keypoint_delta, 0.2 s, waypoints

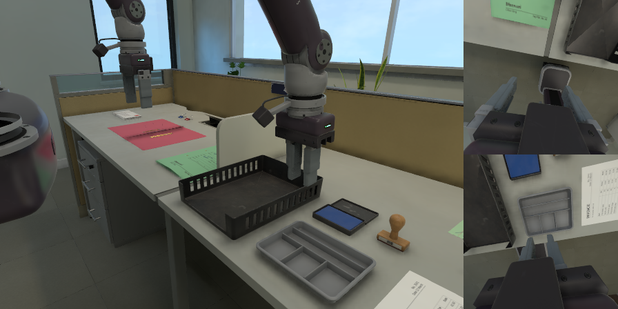R 134 231 511, 6 100 4, 63 0 -78, 27. L -256 141 805, 0 100 0, 63 0 -78, 94. Camera 1178, 0 35 94, 100 0 0

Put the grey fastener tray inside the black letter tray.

R500520500500500501500500501 L500521500
